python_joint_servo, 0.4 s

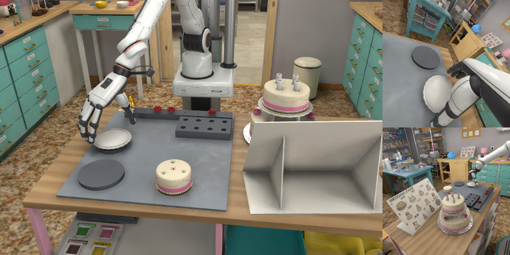R joints 17 27 94 -39 32 38, 717 -232 69, 0 0 -100, 77 -64 0, 136, tips 21 -20 173, 30 154 174, 6 154 175, -17 155 170, -40 152 142. Torso joints 460. Base. Camera 1763 181 694, -86 -11 -50, -12 99 -2
arm.servo_j([0.291, 0.463, 1.648, -0.680, 0.565, 0.671])
arm.gripper.move(0.136)
arm.move_thumb(0.021, -0.020, 0.173)
arm.move_index(0.030, 0.154, 0.174)
arm.move_middle(0.006, 0.154, 0.175)
arm.move_ring(-0.017, 0.155, 0.170)
arm.move_little(-0.040, 0.152, 0.142)
torso.move(0.460)
base.move(0.000, 0.000, 0.000)

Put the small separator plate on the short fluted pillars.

arm.servo_j([0.289, 0.488, 1.635, -0.691, 0.555, 0.691])
